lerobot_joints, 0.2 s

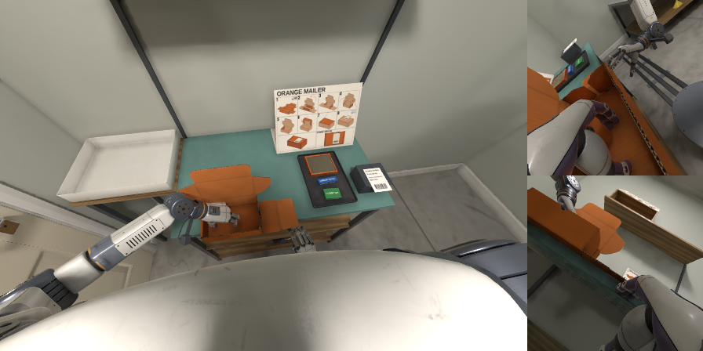R joints -10 28 -68 60 -124 -81 155, 280 -162 779, 85 23 -47, 46 13 88, 96, tips 15 -12 123, 22 106 124, 4 106 125, -13 107 122, -28 104 102. L joints 19 44 -56 106 68 -54 -52, 355 111 867, 1 0 -100, 1 100 0, 58, tips 15 -10 124, 24 -85 125, 6 -82 125, -10 -40 65, -22 -40 59. Torso joints 870. Base. Head -9 57. Camera 117 -11 1568, 53 -8 -84, -15 -99 0
{"right_j1.pos": -10.4, "right_j2.pos": 28.2, "right_j3.pos": -67.8, "right_j4.pos": 60.3, "right_j5.pos": -124.3, "right_j6.pos": -80.8, "right_j7.pos": 155.1, "right_grip.pos": 100, "right_thumb_x.pos": 14.6, "right_thumb_y.pos": -12.1, "right_thumb_z.pos": 123.0, "right_index_x.pos": 21.5, "right_index_y.pos": 105.8, "right_index_z.pos": 124.2, "right_middle_x.pos": 3.6, "right_middle_y.pos": 105.7, "right_middle_z.pos": 125.2, "right_ring_x.pos": -12.7, "right_ring_y.pos": 107.1, "right_ring_z.pos": 121.9, "right_little_x.pos": -27.9, "right_little_y.pos": 104.4, "right_little_z.pos": 102.2, "left_j1.pos": 18.6, "left_j2.pos": 44.0, "left_j3.pos": -56.0, "left_j4.pos": 105.6, "left_j5.pos": 68.2, "left_j6.pos": -53.6, "left_j7.pos": -51.6, "left_grip.pos": 60, "left_thumb_x.pos": 14.7, "left_thumb_y.pos": -10.2, "left_thumb_z.pos": 124.1, "left_index_x.pos": 23.8, "left_index_y.pos": -84.7, "left_index_z.pos": 124.8, "left_middle_x.pos": 6.0, "left_middle_y.pos": -81.7, "left_middle_z.pos": 124.6, "left_ring_x.pos": -9.7, "left_ring_y.pos": -40.0, "left_ring_z.pos": 64.6, "left_little_x.pos": -21.6, "left_little_y.pos": -39.5, "left_little_z.pos": 58.7, "t1.pos": 869.9, "forward.pos": 0.0, "left.pos": 0.0, "turn_left.pos": 0.0, "pan.pos": -8.6, "tilt.pos": 57.3}

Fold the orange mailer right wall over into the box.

{"right_j1.pos": -10.0, "right_j2.pos": 28.0, "right_j3.pos": -67.7, "right_j4.pos": 60.0, "right_j5.pos": -124.2, "right_j6.pos": -80.6, "right_j7.pos": 155.2, "right_grip.pos": 100, "right_thumb_x.pos": 14.6, "right_thumb_y.pos": -12.2, "right_thumb_z.pos": 123.2, "right_index_x.pos": 21.4, "right_index_y.pos": 105.7, "right_index_z.pos": 124.3, "right_middle_x.pos": 3.6, "right_middle_y.pos": 105.9, "right_middle_z.pos": 125.2, "right_ring_x.pos": -12.7, "right_ring_y.pos": 106.7, "right_ring_z.pos": 121.1, "right_little_x.pos": -28.2, "right_little_y.pos": 104.6, "right_little_z.pos": 102.1, "left_j1.pos": 18.2, "left_j2.pos": 43.6, "left_j3.pos": -56.5, "left_j4.pos": 104.1, "left_j5.pos": 68.1, "left_j6.pos": -53.4, "left_j7.pos": -52.6, "left_grip.pos": 61, "left_thumb_x.pos": 15.2, "left_thumb_y.pos": -11.2, "left_thumb_z.pos": 125.0, "left_index_x.pos": 24.0, "left_index_y.pos": -84.5, "left_index_z.pos": 125.1, "left_middle_x.pos": 6.2, "left_middle_y.pos": -83.2, "left_middle_z.pos": 125.4, "left_ring_x.pos": -9.8, "left_ring_y.pos": -40.0, "left_ring_z.pos": 64.6, "left_little_x.pos": -21.4, "left_little_y.pos": -39.5, "left_little_z.pos": 58.8, "t1.pos": 869.0, "forward.pos": 0.0, "left.pos": -0.1, "turn_left.pos": 0.0, "pan.pos": -8.6, "tilt.pos": 57.3}
